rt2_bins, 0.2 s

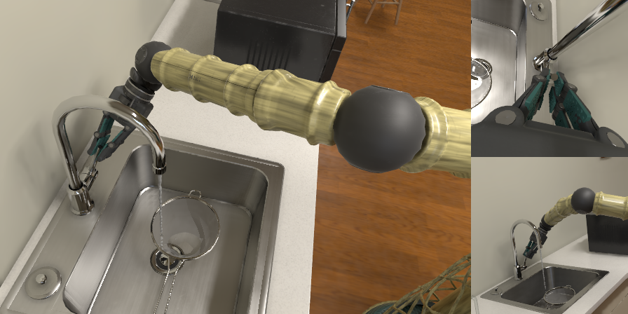R 787 -830 1037, 63 6 -77, 46 -84 31, 11. Camera 941 -231 1719, -45 -48 -75, -82 56 13

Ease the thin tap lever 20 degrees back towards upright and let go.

0 128 128 128 128 128 128 255
